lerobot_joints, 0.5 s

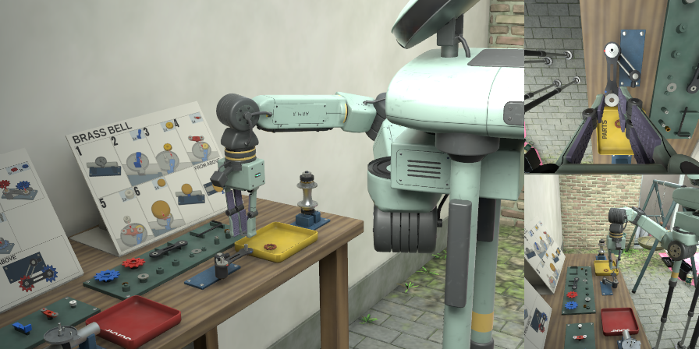R joints 75 105 -69 125 -65 98 -24, 580 -59 100, 0 0 -100, 98 -21 0, 21. Torso joints 618. Camera -90 1233 675, 41 -86 -30, -91 -42 -4
{"j1.pos": 75.4, "j2.pos": 105.0, "j3.pos": -69.2, "j4.pos": 124.5, "j5.pos": -65.5, "j6.pos": 98.0, "j7.pos": -24.0, "grip.pos": 18, "t1.pos": 618.3}

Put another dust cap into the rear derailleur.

{"j1.pos": 75.6, "j2.pos": 103.6, "j3.pos": -71.6, "j4.pos": 126.2, "j5.pos": -68.0, "j6.pos": 96.3, "j7.pos": -23.5, "grip.pos": 13, "t1.pos": 618.4}
